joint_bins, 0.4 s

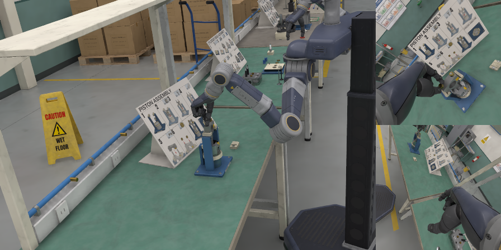R joints 83 94 -44 98 126 -102 -27, 342 -304 353, 0 0 -100, 50 87 0, 49, tips 15 3 125, 15 90 125, 6 44 74, -10 40 66, -22 39 60. L joints 100 66 -43 94 78 -101 -23, 322 542 220, 0 0 -100, -100 4 0, 0, tips 5 -38 125, 24 -55 126, 7 -45 69, -10 -41 62, -22 -41 56. Torso joints 548. Base. Camera -644 1756 874, 61 -69 -39, -78 -61 -13

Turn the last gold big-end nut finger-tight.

128 128 128 128 128 128 128 130 128 128 128 128 128 128 128 128 128 128 128 128 128 128 128 128 128 128 128 128 128 128 17 132 134 128 125 122 128 128 128 128 128 128 128 128 128 128 128 128 128 128
